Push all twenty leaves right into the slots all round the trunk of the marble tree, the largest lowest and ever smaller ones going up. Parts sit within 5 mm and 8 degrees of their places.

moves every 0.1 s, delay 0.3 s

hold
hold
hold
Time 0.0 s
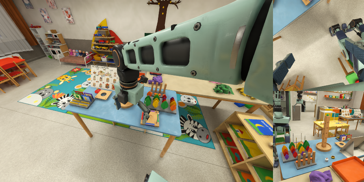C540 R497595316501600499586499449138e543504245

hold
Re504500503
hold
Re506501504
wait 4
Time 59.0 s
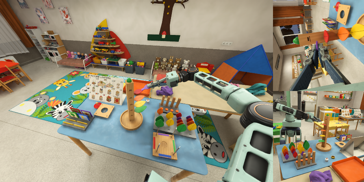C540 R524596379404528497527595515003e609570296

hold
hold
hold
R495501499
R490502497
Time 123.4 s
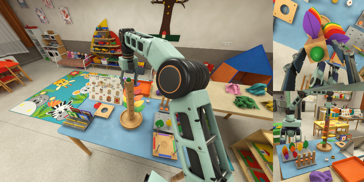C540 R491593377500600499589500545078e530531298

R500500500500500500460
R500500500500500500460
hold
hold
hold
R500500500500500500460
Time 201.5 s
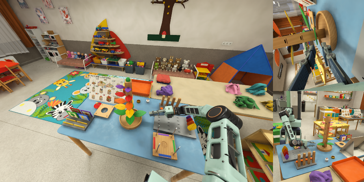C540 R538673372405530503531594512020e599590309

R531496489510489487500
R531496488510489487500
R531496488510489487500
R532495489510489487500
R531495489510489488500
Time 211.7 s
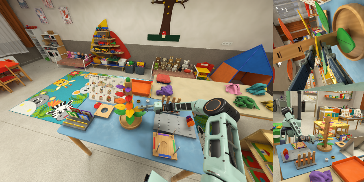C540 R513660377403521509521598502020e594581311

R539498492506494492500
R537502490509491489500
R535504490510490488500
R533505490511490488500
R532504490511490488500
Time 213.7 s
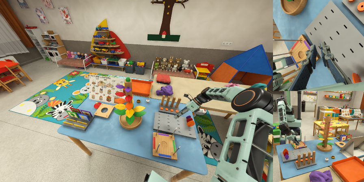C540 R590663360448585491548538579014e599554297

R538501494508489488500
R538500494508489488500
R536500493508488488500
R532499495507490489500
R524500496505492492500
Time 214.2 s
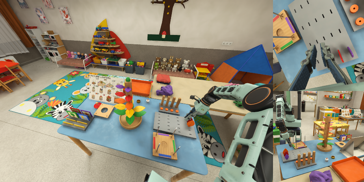C540 R608663357468595496537517592014e600549293

R515500498503495495500
R506500500
hold
R500500500
hold
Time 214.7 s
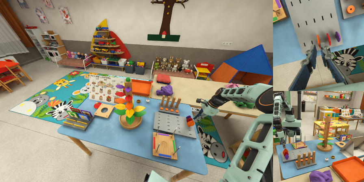C540 R623663354483599503522501598014e601544288

R499505500500500499500e496499504
R497513501500500498500
R496523502
R495530501
R496529501
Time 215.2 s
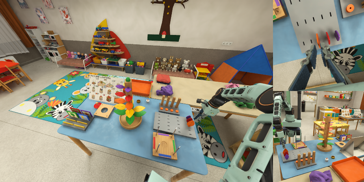C540 R623665354485599503522501598014e600545290

R497523501
R498514501
R499506500
hold
hold
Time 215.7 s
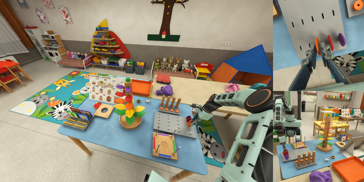C540 R621679355485599503522501598014e601552293

R501499500500500500486
hold
R500500500
hold
hold
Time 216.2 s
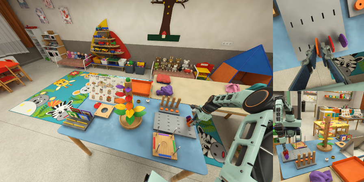C540 R621679355485599503522501598012e601552293

hold
R500496500
R500487500
R497481500500501500500
R492480501498503502500
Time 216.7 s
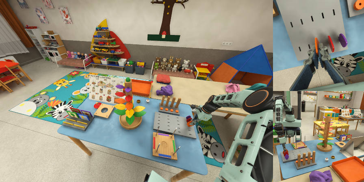C540 R621679355486599503522501598003e601551293

R483481503496505505500
R474483504494508509500
R466486504493510511500
R463488505492511512500
R463489505491512512500
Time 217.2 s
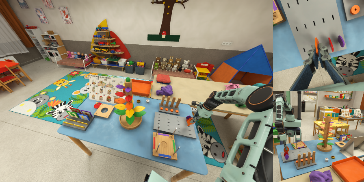C540 R616669355481598500527505596003e598547293

R463489505491512512500
R463489505492511513500
R464489506492511513500
R464489506491511513500
R464489506491511512500
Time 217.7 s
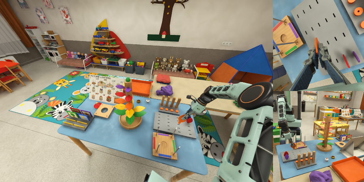C540 R596663358460591492544527585003e596550296

R464489507491511512500
R465489508491511512500
R466489507491511512500
R466489507491511513500
R466488508491511513500
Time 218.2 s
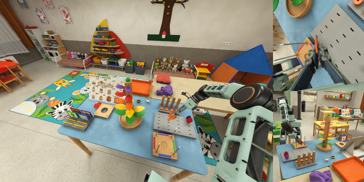C540 R576656362439578488552551568003e596554300

R467489509491511512500
R467489509491511512500
R467488510491511513500
R468489510490510513500e497507505
R468489511490510512500
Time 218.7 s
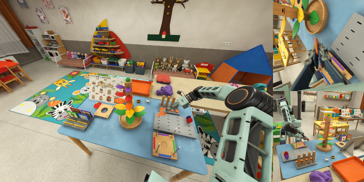C540 R560651365422562490551571549003e596557302

R468490512490510512500
R469490512491510512500
R468490513491510512500
R469490514490510512500
R473492512491509510500
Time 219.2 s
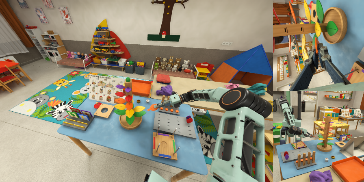C540 R540644372408540498538590522003e595562305

R480495509494507508500
R488496506497504505500
hold
hold
R500500500500500500500
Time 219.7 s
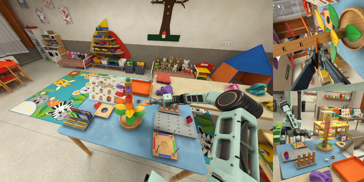C540 R525640378403523508523597503003e594566306

R500500500
R496501500
R490501499500500501500
R484502499
R481503499
R482503499
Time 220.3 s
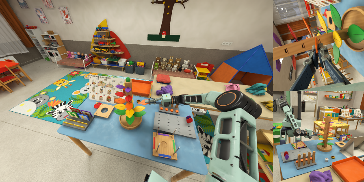C540 R524640378403522508522597502003e594566307

R486503499499500500500
R490502499
R491502499
R491502499
R492502499
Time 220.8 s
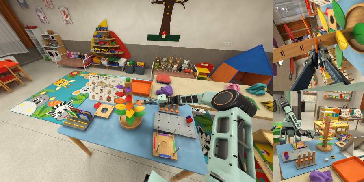C540 R515642377403521508522598501003e592566308

R493502499
R494501500
R495501500
hold
hold
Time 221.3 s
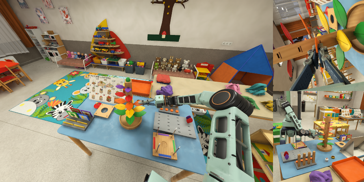C540 R511643377403521508522598501003e590566309

R499500500500500500514
hold
hold
hold
R506499499
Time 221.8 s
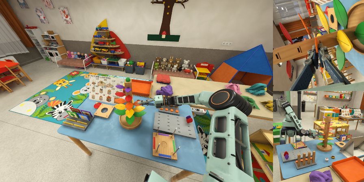C540 R510643377403521508522598501011e590567309

R516497498
R527495497501500500500
R536493497501499499500
R539497495504497496500
R540504494508494492500
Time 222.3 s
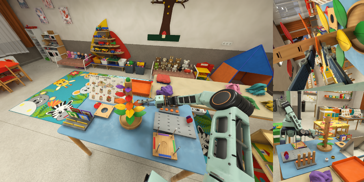C540 R514642377403521508522598501020e593566307

R538508492510491489500
R536511492510490488500
R534512493510490488500
R533512494510491488500
R534511493511490487494
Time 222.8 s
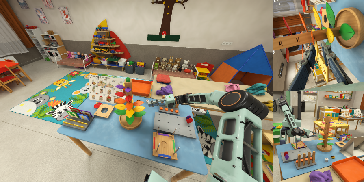C540 R535643373406533502533593516020e596563304

R534511493511490487500
R534512494510490487500
R534512495510490487500
R534511495510490488500
R535510494510489488500
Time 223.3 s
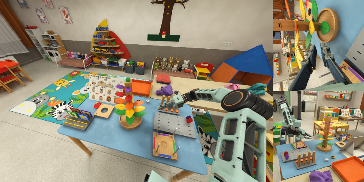C540 R554649370416554494547578541014e597561303

R536510495509489487500
R536510496509490487500
R536510496509489487500e497493498
R537510495509489487500e497492498
R537510496509489488500
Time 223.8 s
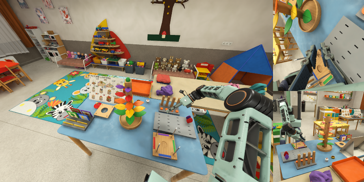C540 R574655367432573491552556564014e597559301

R538509496509489488500
R538509497509489487500
R538508497508488487500
R538508497508488487500
R539509498508489488500
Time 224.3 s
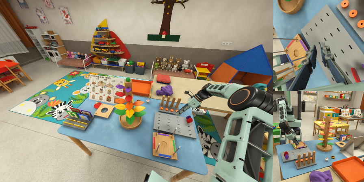C540 R594660365452588493546532583014e597555299

R539508497508489488500
R539508498508488488500
R533506498507490489500
R525504499505493491500
R516502500503496494500
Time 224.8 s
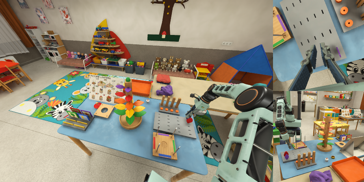C540 R616665364474597499531509595014e599553296

hold
hold
hold
R500508500500499499500
R499518500
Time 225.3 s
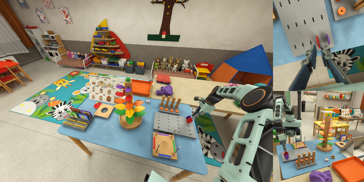C540 R625667363484599503522500598014e600552294

R497525501
R497527501
R497523501
R498516501
R499508500
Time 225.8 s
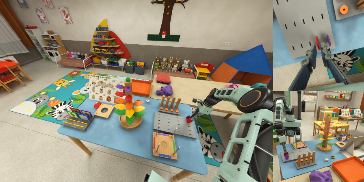C540 R624675364485599503521500598014e601557297

hold
hold
R500500500500500500486
hold
hold
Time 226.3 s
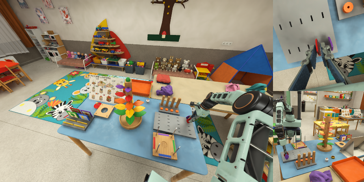C540 R623681364485599503521500598014e601559298

hold
hold
hold
R500499500
R500492500
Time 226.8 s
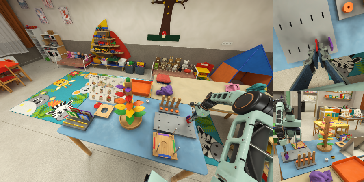C540 R624681364485599503521500598003e601559298

R499483500
R494478500499502501500
R488477500497504503500
R476478500495507507500
R466478501493510510500
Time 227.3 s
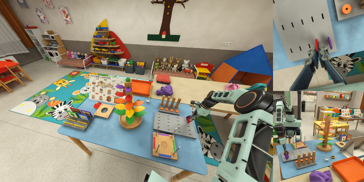C540 R623675364485599503522501597003e600555297

R462480501492511512500
R461480501492511513500
R460481501491511513500
R460481501491511513500
R461482502491512513500
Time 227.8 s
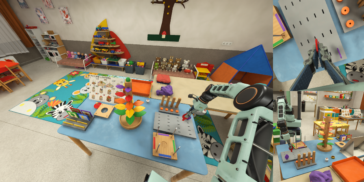C540 R608664364470595496536515592003e597552297

R462481502491512513500
R462482502491511512500
R463482502491510512500
R463481503491511513500e496500503
R464481503491511513500
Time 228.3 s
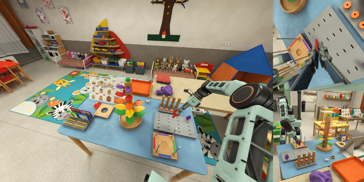C540 R584653365446584490550541576003e595552299

R464482504491510513500
R464482505491510512500
R465481505491510512500
R465481505490511513500
R466482506490511513500
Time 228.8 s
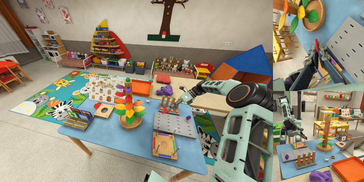C540 R564643367427567489551565556003e593552301

R466482507490510513500
R466481507490510512500
R467482508491510512500
R466483510490510512500
R467485511490510512500
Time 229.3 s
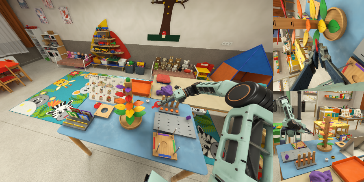C540 R545633370412548494543584532003e592552301

R467486512490510512500
R469487511491509512500
R475490509493507509500
R483494507494506506500
R491497504
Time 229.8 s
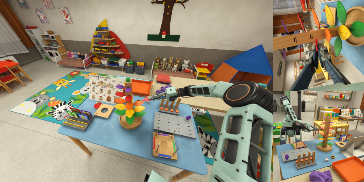C540 R528625375404529503529595511003e592552302

R497499501
hold
hold
R495501500500500501500
R489502500
R484502500500500501500
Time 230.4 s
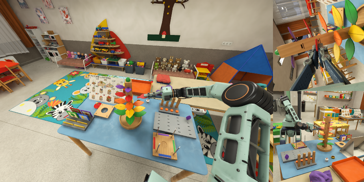C540 R522623378403522508523597502003e591553302

R484502499
R487503499
R489502500
R491502500
R491502499
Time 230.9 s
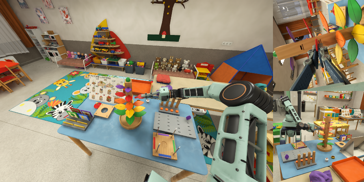C540 R515624377403521508521598502003e589553304

R492502499
R493502499
R493502499
R494501500
hold
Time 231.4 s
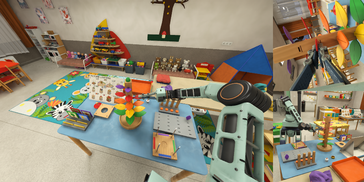C540 R510625377403521508521598502003e588553304

R499500500
hold
hold
R499500500500500500514
hold
hold
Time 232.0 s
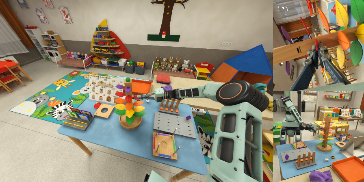C540 R509625377403521508521598502003e587554305

hold
hold
hold
R506499499
R516497498e502497496
R526495498
